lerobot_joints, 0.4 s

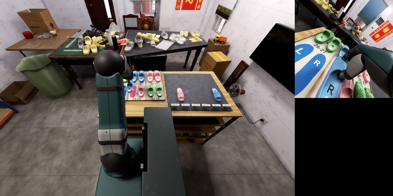R joints 88 34 104 -1 2, 97 -624 113, 2 -12 -99, 0 -99 12, 33, tips 15 22 123, 21 69 125, 4 70 126. Torso joints 599. Base. Head -90 50. Camera -59 96 746, 0 -64 -77, -100 0 0
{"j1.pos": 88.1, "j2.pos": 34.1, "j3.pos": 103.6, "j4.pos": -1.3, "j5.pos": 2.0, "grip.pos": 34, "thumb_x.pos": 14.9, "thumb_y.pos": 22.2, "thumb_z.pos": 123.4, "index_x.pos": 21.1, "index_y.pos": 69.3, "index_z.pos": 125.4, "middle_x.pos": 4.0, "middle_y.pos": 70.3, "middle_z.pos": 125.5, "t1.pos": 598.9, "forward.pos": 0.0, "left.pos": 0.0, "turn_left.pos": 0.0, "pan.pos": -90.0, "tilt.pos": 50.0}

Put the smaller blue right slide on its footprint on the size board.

{"j1.pos": 88.2, "j2.pos": 34.0, "j3.pos": 103.6, "j4.pos": -1.3, "j5.pos": 2.0, "grip.pos": 19, "thumb_x.pos": 15.5, "thumb_y.pos": 31.6, "thumb_z.pos": 121.8, "index_x.pos": 20.8, "index_y.pos": 60.4, "index_z.pos": 123.4, "middle_x.pos": 4.0, "middle_y.pos": 65.5, "middle_z.pos": 124.3, "t1.pos": 598.9, "forward.pos": 59.9, "left.pos": -0.1, "turn_left.pos": -0.1, "pan.pos": -89.9, "tilt.pos": 50.0}
